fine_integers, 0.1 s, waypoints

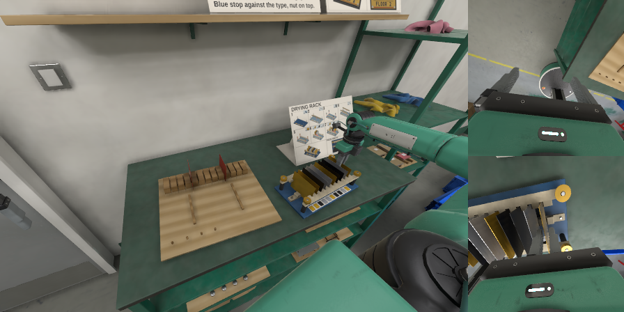R 393 -762 103, 0 1 -100, -6 -100 -1, 13. L 553 287 264, 0 0 -100, 0 -100 0, 110. Base. Head -32 38. Camera 127 -47 623, 67 -41 -62, -53 -85 0
39287,-76203,10271,-31346,923,6,1300,55296,28707,26375,-31413,-11,30,11000,0,0,0,-5548,6667

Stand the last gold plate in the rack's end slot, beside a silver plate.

39006,-75826,13102,-31354,923,-5,1300,55279,28716,26380,-31423,-10,16,11000,-11,14,5,-5390,6663
